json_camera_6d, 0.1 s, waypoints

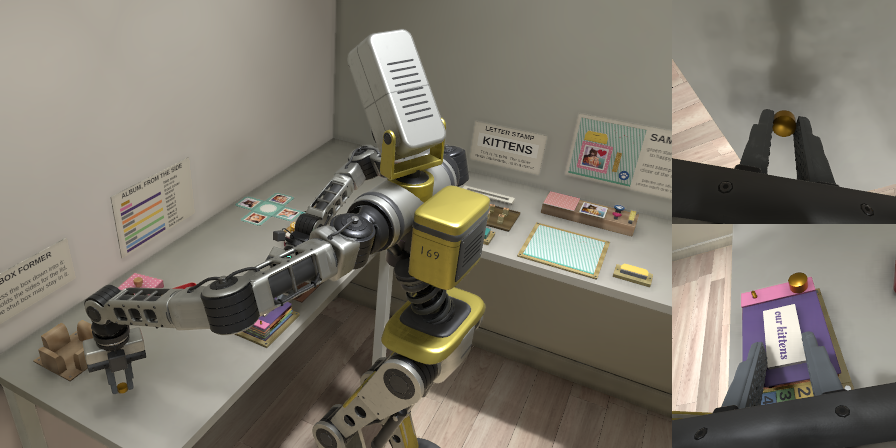R -159 183 1557, -42 84 -33, -86 -27 42, 34. L -446 335 1293, -3 86 50, 91 -19 38, 21. Base. Camera 1007, 3 -86 -50
{"right": {"position": [-0.159, 0.183, 1.557], "rotation": [-0.268, -0.464, -0.844, -0.865, -0.270, 0.423], "gripper": 0.034}, "left": {"position": [-0.446, 0.335, 1.293], "rotation": [-0.422, -0.466, 0.778, 0.906, -0.191, 0.378], "gripper": 0.021}, "base": [0.000, 0.000, 0.000]}

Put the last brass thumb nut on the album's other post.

{"right": {"position": [-0.159, 0.183, 1.557], "rotation": [-0.271, -0.460, -0.846, -0.858, -0.282, 0.429], "gripper": 0.030}, "left": {"position": [-0.427, 0.295, 1.289], "rotation": [-0.489, -0.449, 0.748, 0.872, -0.225, 0.434], "gripper": 0.019}, "base": [0.000, 0.000, 0.000]}
